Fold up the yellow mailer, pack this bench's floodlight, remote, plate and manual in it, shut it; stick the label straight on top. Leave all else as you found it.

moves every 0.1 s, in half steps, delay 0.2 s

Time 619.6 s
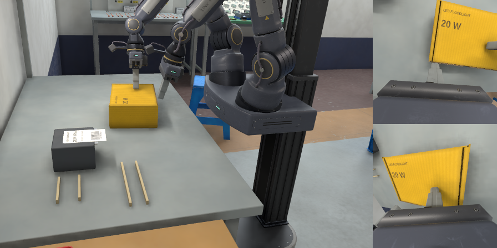C525 R459609566506593463486538592000e502496610 L484603526470595501476491597000e550486523

R499476502 L467506438503470520500
R491452509502500501500 L464510452502468519500
R463448533510500503500 L465510459502468519500
R440462552517500502500e500502487 L466508460501468521503
R436476555517500502500e489508483 L467508459502470521500
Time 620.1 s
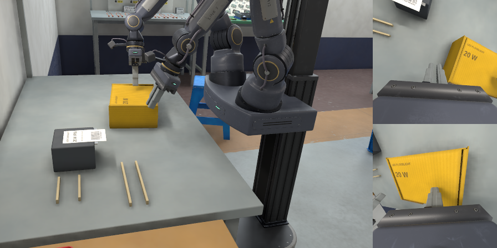C525 R457603567506593464485536592000e505494612 L475604508453588496454480586008e545488516

R450484544514500503500 L470506458502470521500
R471490526 L473504457504470522500
R491496509 L474504462505472525503
L476504463507474526500
L476504463510476525500
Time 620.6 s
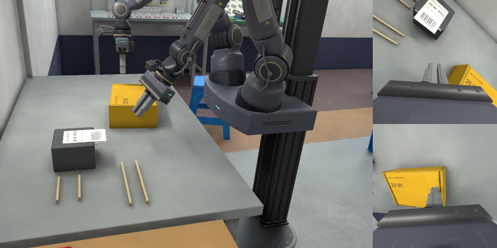C525 R444598578504597475485525596000e503495609 L466606496440578483437466569014e537492512

L478504464510476525500
L480504465510478528503
L482502469512480529500
L484502469512482529500
L487504473514482530500
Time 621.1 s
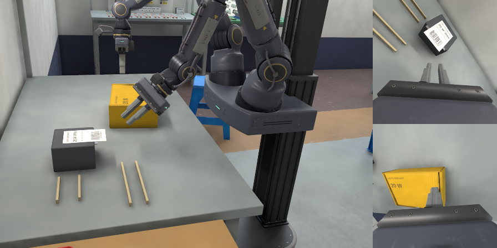C525 R444598578504597475485525596000e503495609 L460608486427563474434444550017e531498500

L489504474516484531503
L491502478517486529500
L495502479518488530500
L497500483519490528500
L501500485521492529504
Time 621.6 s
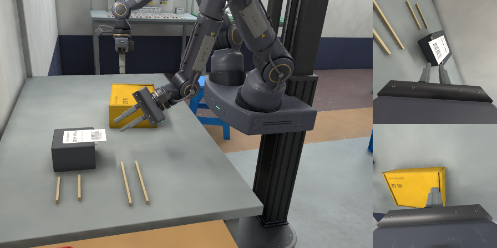C525 R444598578504597475485525596000e503495609 L456609479416546470446422531020e526508489

L501498489523492530500
L505500491523494530500
L508500493522496527500
L509500496522498527500
L508498497519500523500
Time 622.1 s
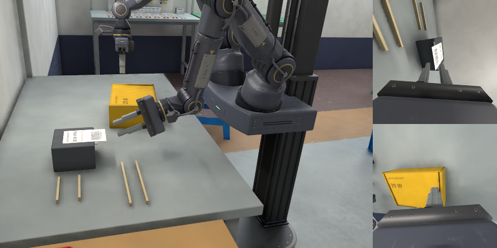C525 R444598578504597475485525596000e503495609 L456609475408528472468406510024e525518478

L507498499516500517503
L504498500509500509500
hold
hold
L502500501500500500500
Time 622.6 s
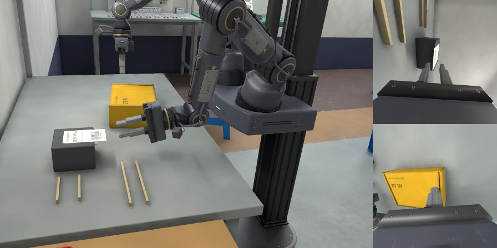C525 R444598578504597475485525596000e503495609 L458609474405518474483402496027e525523473

hold
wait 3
L486506497
L469512491
L461510489
L466502492
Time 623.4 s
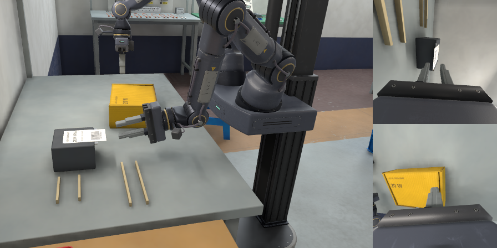C525 R444598578504597475485525596000e503495609 L456611474405518474483402496027e524525472

L481498497
L496498500
hold
L502498501500500500473
hold
hold
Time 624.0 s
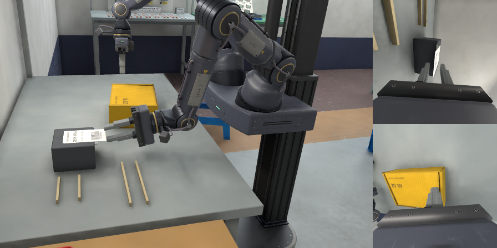C525 R444598578504597475485525596000e503495609 L450612472405518474483402496027e522526473

hold
hold
hold
L502496501
L506482501501500494500
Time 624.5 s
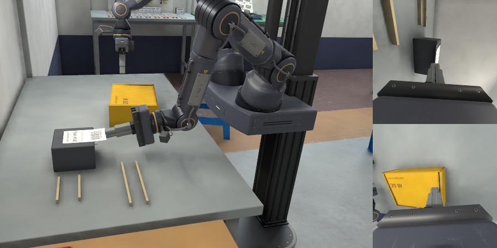C525 R444598578504597475485525596000e503495609 L450611472405518474483402496000e523526473

L512464504505500487500
L521444506506500479500
L525430508507500474500
L523436507506500476500
L518454505505500482500
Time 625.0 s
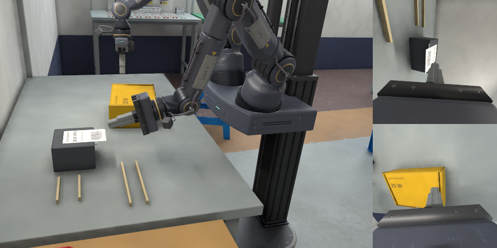C525 R444598578504597475485525596000e503495609 L453600473409532475469405492000e534509478

L510474503503500490500
L504488502
hold
L502498501
hold
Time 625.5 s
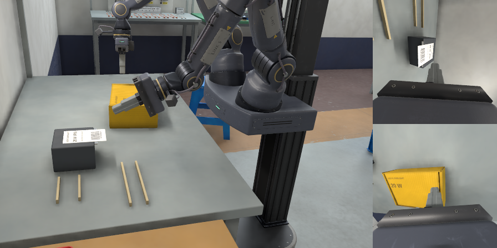C525 R444598578504597475485525596000e503495609 L455594474412541476461409489000e543501483

hold
L498518499498500508526
L496540498494500515500e446548479
L495556497494500521500e428572470
L494558499494500524500
L490556497495500522500
L482548495494500520500
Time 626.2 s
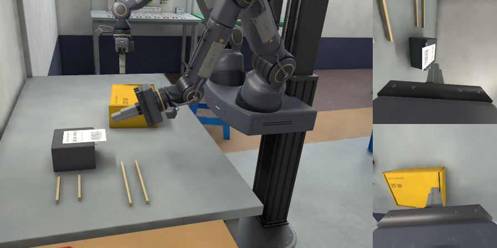C525 R444598578504597475485525596000e503495609 L454603473408529475472404493005e530515476

L474526493496500512500
L470506493
L479498496
L494498499
hold
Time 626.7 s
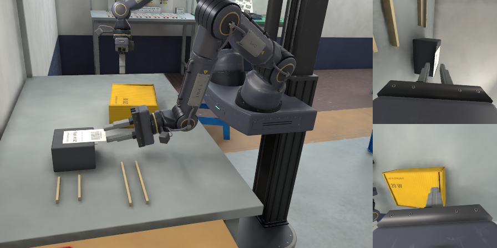C525 R444598578504597475485525596000e503495609 L448611471405518474483402495026e522526473

L504498502500500500474
L502498501
hold
hold
hold
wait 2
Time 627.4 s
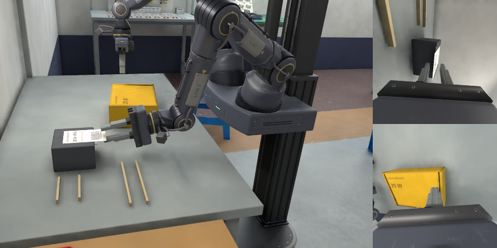C525 R444598578504597475485525596000e503495609 L448612471405518474483402495021e522526473

hold
L504500502
L507486504502500492500
L513466505504500484500
L520442506506500479500
